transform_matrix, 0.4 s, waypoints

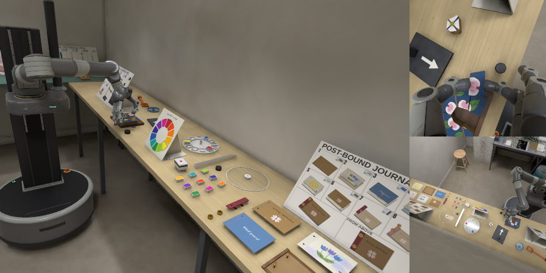R 341 471 88, 32 30 -90, 33 -92 -20, 25, tips 0 -26 158, 30 95 176, 0 23 160, -30 95 177. Base. Camera 1733 -56 625, -72 57 -40, 58 81 12
matrix: 0.891 0.325 0.316 0.341 0.230 -0.925 0.303 0.471 0.391 -0.198 -0.899 0.088; gripper: 0.025; thumb: 0.000 -0.026 0.158; index: 0.030 0.095 0.176; middle: 0.000 0.023 0.160; ring: -0.030 0.095 0.177
base: 0.000 0.000 0.000

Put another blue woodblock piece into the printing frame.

matrix: 0.939 0.021 0.342 0.225 0.024 -1.000 -0.003 0.450 0.342 0.011 -0.940 0.083; gripper: 0.011; thumb: 0.000 -0.014 0.152; middle: 0.000 0.005 0.151; ring: -0.030 0.094 0.177
